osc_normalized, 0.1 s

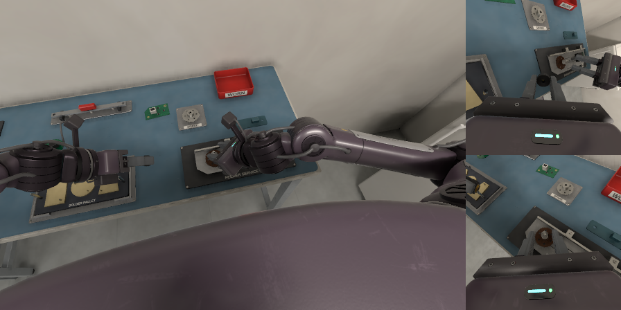R 404 -41 86, 53 44 -72, 64 -77 0, 36. L 400 145 120, 27 -63 -73, -35 -77 54, 27. Base. Head -14 62. Camera 116 -14 613, 45 -11 -89, -24 -97 0

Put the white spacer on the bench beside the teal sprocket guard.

[0.014, 0.010, -0.033, -0.003, -0.012, -0.015, 0.35, 0.000, 0.000, 0.000, 0.000, 0.000, 0.000, 1.00, 0.000, 0.000, 0.000, 0.000, 0.000]
